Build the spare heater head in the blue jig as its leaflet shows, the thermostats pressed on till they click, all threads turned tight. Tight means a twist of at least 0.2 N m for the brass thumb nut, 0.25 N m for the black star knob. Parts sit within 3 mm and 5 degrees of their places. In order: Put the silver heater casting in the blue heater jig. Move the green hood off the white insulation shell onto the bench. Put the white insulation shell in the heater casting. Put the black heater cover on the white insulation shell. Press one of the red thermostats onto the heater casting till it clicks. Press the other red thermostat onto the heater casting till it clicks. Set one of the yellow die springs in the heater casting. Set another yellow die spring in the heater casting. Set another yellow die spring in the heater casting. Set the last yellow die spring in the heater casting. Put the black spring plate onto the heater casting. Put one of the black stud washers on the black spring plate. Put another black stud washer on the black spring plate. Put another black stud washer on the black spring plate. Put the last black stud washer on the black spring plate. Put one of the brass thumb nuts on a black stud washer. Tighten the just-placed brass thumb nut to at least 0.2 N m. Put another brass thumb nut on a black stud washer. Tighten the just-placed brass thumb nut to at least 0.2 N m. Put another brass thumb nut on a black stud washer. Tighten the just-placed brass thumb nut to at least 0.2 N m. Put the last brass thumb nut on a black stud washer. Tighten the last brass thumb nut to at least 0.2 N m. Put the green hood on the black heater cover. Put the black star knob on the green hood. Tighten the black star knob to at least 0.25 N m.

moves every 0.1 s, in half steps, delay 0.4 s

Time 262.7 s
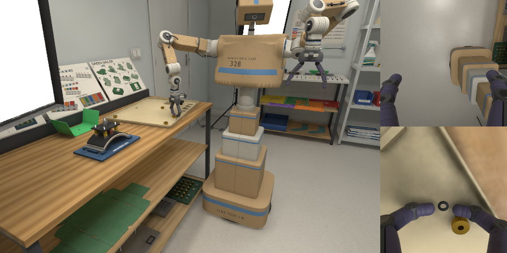C523 R473621589500600500553500415023t500480630i500520630e461504617 L627551492500600500410500543126t500575646i500426647e670472526

Rt500502500i500498500
R502498504t500505500i500495500
hold
Rt500504500i500495500
R502500501i500495500
Rt500502500
Rt500503501i500496501
Ri500496501
Rt500499500i500499500
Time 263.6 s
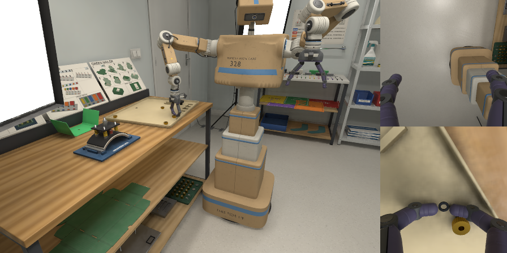C523 R474621589500600500553500415013t500485630i500515630e460504617 L627551492500600500410500543126t500575646i500426647e670472526

Rt500501498i500496497
Rt500502498i500495497
Rt500504499
R500498503
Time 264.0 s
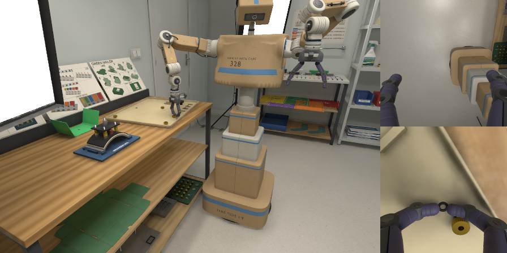C523 R474621589500600500553500415009t500486631i500512631e460504617 L628551492500600500410500543126t500575646i500426647e670472526

Rt500503499
hold
R502498501
R502496501
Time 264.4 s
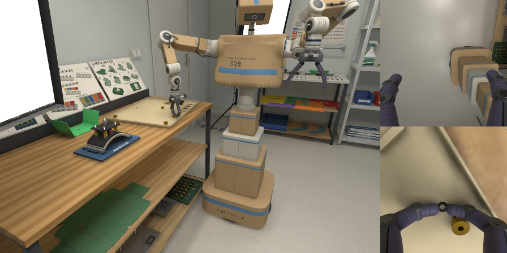C523 R474621589500600500553500415009t500486630i500512630e460504617 L627551492500600500410500543126t500575646i500426647e670472526

R500494503
R500490503
R502486501
R502482501
R502476501
R500454503
R500426500
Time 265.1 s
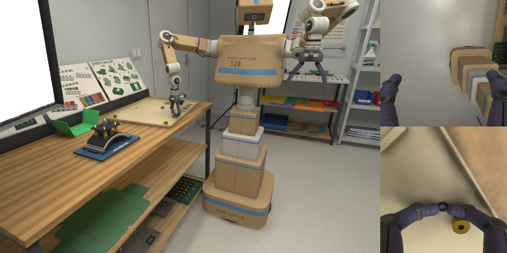C523 R474620589500600500553500415009t500486630i500512630e460503618 L627551492500600500410500543126t500575646i500426647e670472526

R502406501
R502398501
R496394502
R489396502
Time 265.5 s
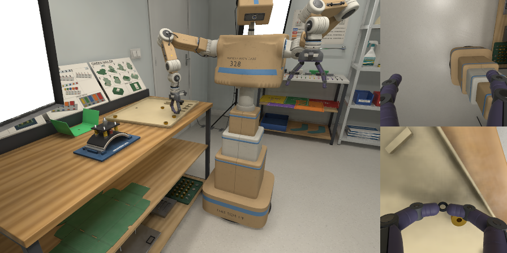C523 R473613589500600500553500415009t500486630i500512630e461497622 L627551492500600500410500543126t500575646i500426647e670472526

R473402502501504498500
R453412503501506498500
R430428503503508500500
R413450503502510501500
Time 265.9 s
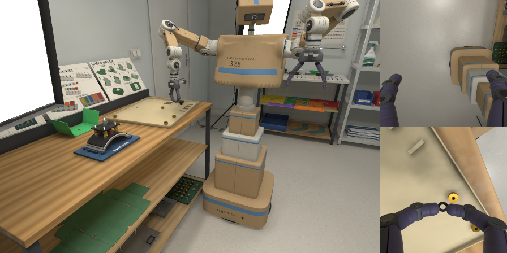C523 R472589589499600499553500415009t500486630i500512630e464484632 L627551492500600500410500543126t500575646i500426647e670472526

R404470501502512501500
R406486502500512500500
R422494504502510501500
R445496504500506503500
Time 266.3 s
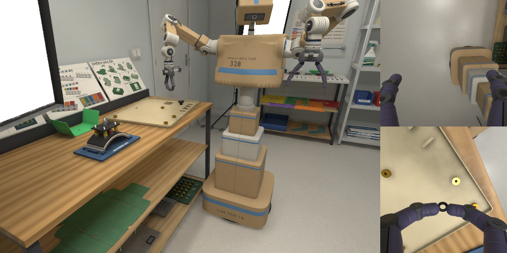C523 R459575590500600500549500413009t500486630i500512630e466479639 L627551492500600500410500543126t500575646i500426647e670472526

R469496502
hold
hold
hold
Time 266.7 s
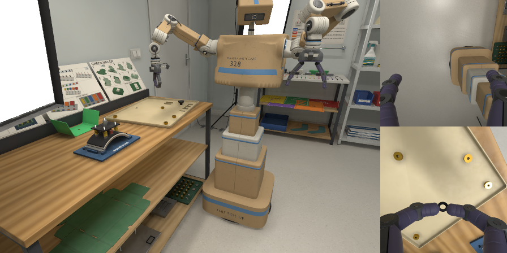C523 R443573590501600500542500409009t500486630i500512630e466480636 L627551492500600500410500543126t500575646i500426647e670472526

R502498501
hold
B501500500
B504500500
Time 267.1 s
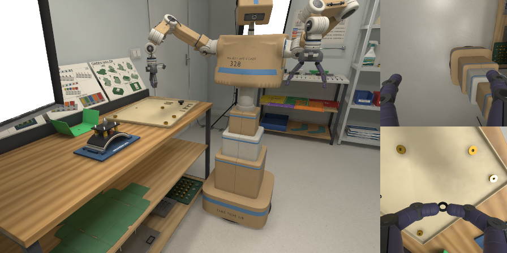C523 R441573590500600500542500409009t500486630i500512630e466481636 L627551492500600500410500543126t500575646i500426647e670472526

B509500500
B513500500
B517500500
B521500500
R503496502 B525500500
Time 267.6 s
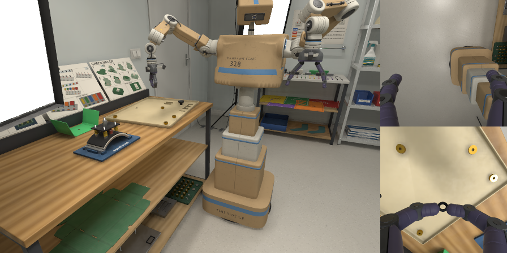C523 R440573589500600500542500409009t500486630i500512630e465481634 L627550491500600500410500543126t500575646i500426647e670472524

B529500500
B533500500
B536500500
B538500500
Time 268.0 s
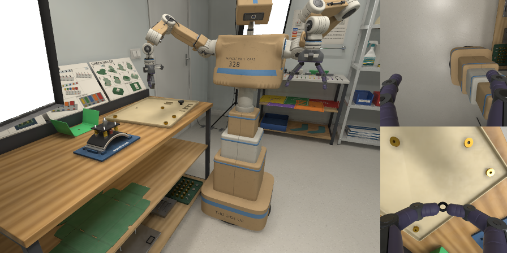C523 R437574581500600500542500409009t500486630i500512630e461481626 L623551483500600500410500543126t500575646i500426647e666472517

B540500500
B544500500
B545500500
B548500500
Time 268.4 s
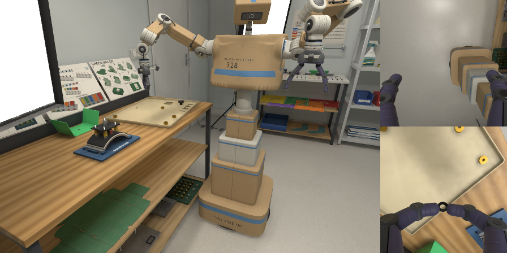C523 R430574568500600500542500409009t500486630i500512630e455481613 L617551470500600501410500543126t500575646i500426647e660472504

B548500500
B550500500
B550500500
B550500500
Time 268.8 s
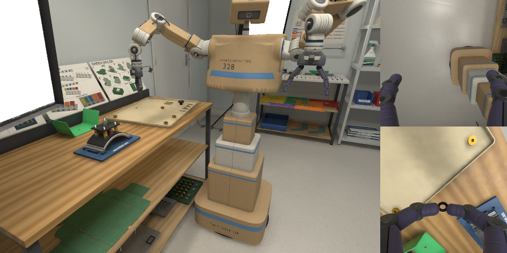C523 R424574553500600500542500409009t500486630i500512630e447481596 L610551456500600500410500543126t500575646i500426647e652472487

B549500500
B549500500
B549500500
B547500500
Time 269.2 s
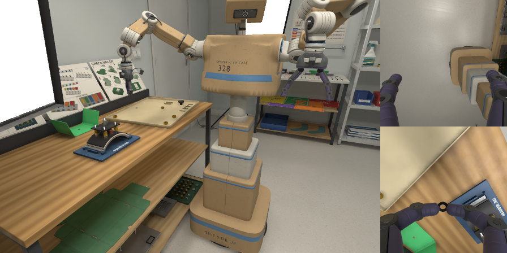C523 R413574532500600500542500409009t500486630i500512630e438481578 L600551435500600500410500543126t500575646i500426647e643472468

B545500500
B544500500
B541500499
B539500499
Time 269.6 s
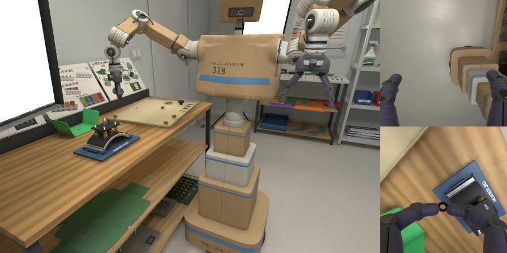C523 R406574516500600500542500409009t500486630i500512630e430481560 L592551419500600500410500543126t500575646i500426647e634472450

B536500500
B532500500
B529500500
B525500500
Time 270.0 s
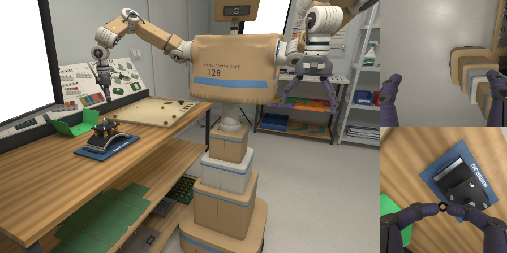C523 R398574501500600500542500409009t500486630i500512630e422481545 L584551403500600500410500543126t500575646i500426647e627472435

B521500500
B517500500
B513500500
B509500500
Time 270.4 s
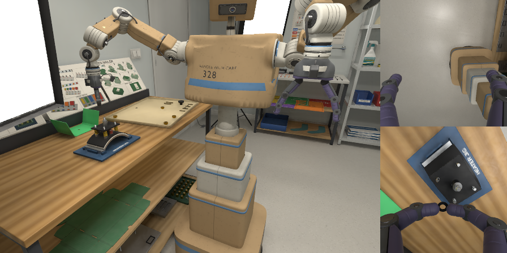C523 R392574488500600500542500409009t500486630i500512630e417481534 L578551390500600500410500543126t500575646i500426647e622471424

hold
hold
hold
R504516498
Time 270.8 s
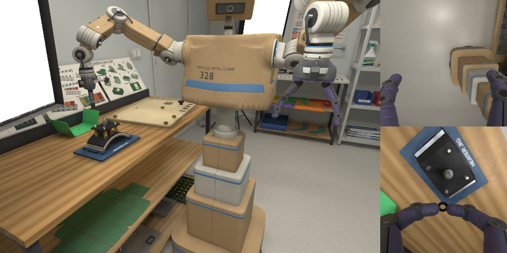C523 R390574483500600500542500409009t500486630i500512630e414481529 L576551385500600500410500543126t500575646i500426647e619471418

R502538494
R500560493
R501568496
R503558500
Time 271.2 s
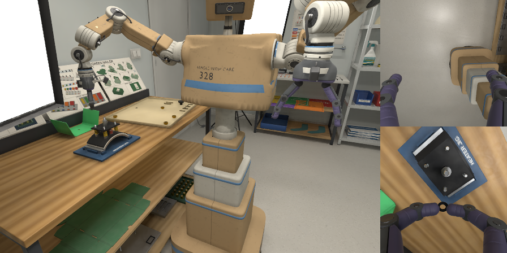C523 R390574483500600500542500409009t500486630i500512630e414481528 L576550385500600500410500543126t500575646i500426647e619471418

R503540502
R503518502
hold
hold
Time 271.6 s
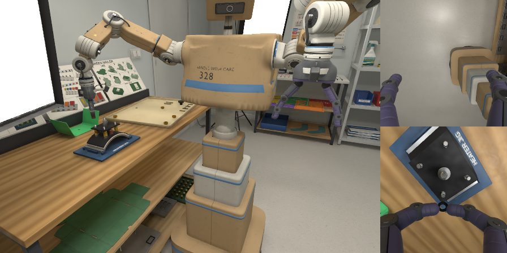C523 R389587481500600501542500409009t500486630i500512630e411488524 L575551384500600500410500543126t500575646i500426647e619472418

hold
R502498501
R502500501
R503504500
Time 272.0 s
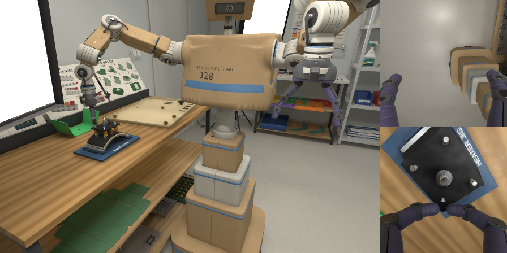C523 R390591481500600500542500409009t500486630i500512630e410489524 L576551385500600500410500543126t500575646i500426647e619472418

R503506500
R502506501
R502502501
R502502501
R502502501
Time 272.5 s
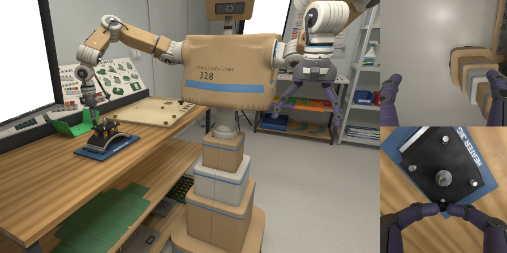C523 R390592481500600500542500409009t500486630i500512630e410490523 L576551385500600500410500543126t500575646i500426647e619472418

R502506501
R503508502
R503508502
R502504501
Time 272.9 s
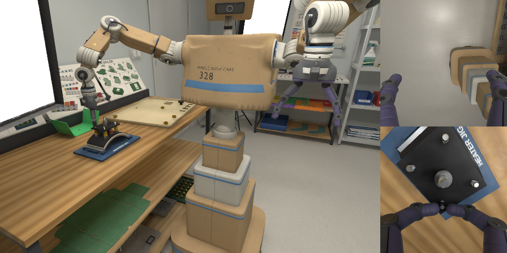C523 R389593481500600500542500409009t500486630i500512630e410491523 L576551385500600500410500543126t500575646i500426647e619472418

R502502501
hold
R502496501
hold
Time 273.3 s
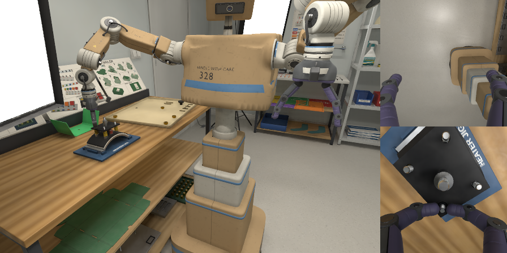C523 R389595481500600500542500409009t500486630i500512630e409492522 L576551385500600500410500543126t500575646i500426647e619472418

hold
hold
hold
hold
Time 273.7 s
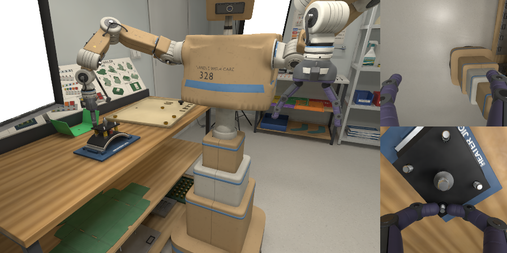C523 R389595481500600500542500409009t500486630i500511630e409492522 L576551385500600500410500543126t500575646i500426647e619472418

Ri500496498
Rt500501500i500499500
Rt500499500i500501500
Rt500496500i500504500
Rt500494500i500507500
Ri500507500
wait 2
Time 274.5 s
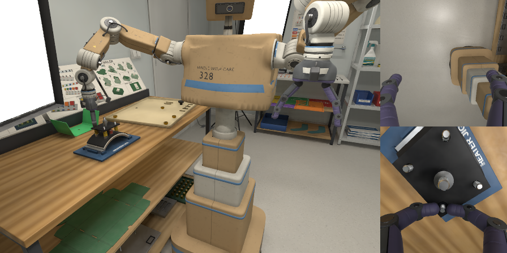C523 R389595481500600500542500409013t500484630i500513630e409492522 L576551385500600500410500543126t500575646i500426647e619472418

hold
hold
R503492502
R503476502
R503456502
